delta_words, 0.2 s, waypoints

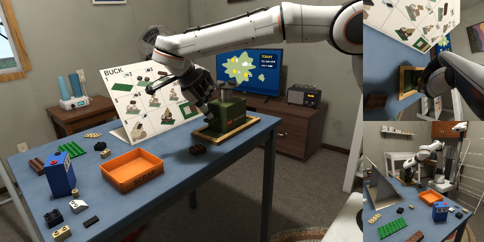R 71 300 800, 51 86 2, -4 0 100, 8, tips 22 45 176, 24 87 178, 8 62 99, -14 57 88, -30 57 80. Base. Camera 398, -3 37 93, 100 9 0

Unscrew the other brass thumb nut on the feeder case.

R up 1 near 2 ccw 19 close 8t500513497i500486496m501500496r500501496l500501497 B500500500
